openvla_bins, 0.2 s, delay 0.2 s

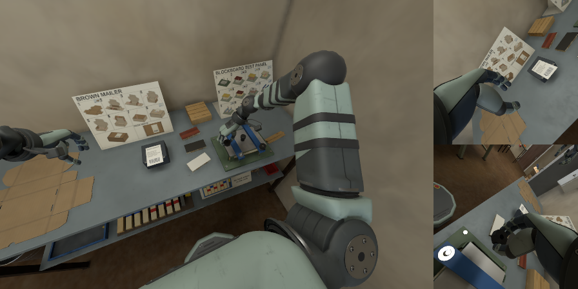R 48 -13 678, 1 61 80, -93 29 -21, 25, tips 13 20 104, 20 59 105, 5 57 105, -8 36 47. L -390 28 412, 0 60 80, 23 78 -58, 36, tips 12 -15 104, 20 -63 105, 6 -63 105, -8 -34 55. Base. Head -23 53. Camera 695, 0 -60 -80

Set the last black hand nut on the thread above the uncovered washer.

128 128 128 128 128 128 31 128 128 128 128 128 128 128 128 128 128 128 128 128 128 128 128 128 128 112 128 128 128 128 128 128 128 128 128 128 128 128 119 112 126 128 128
